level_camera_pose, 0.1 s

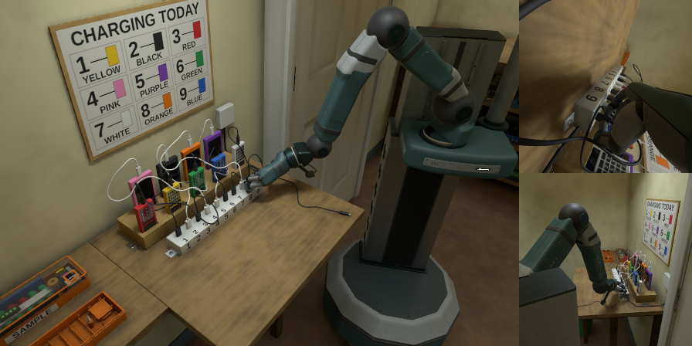R -33 702 940, -76 48 45, -51 1 -86, 5, tips 17 32 106, 18 61 108, 6 43 70. Base. Camera 749, 0 59 81, 100 0 0
R492675485424548545449501414005t500500500i500500500m500500500 B500500500

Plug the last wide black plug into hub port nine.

R492675485424548545449501414015t500494501i499506500m500500502
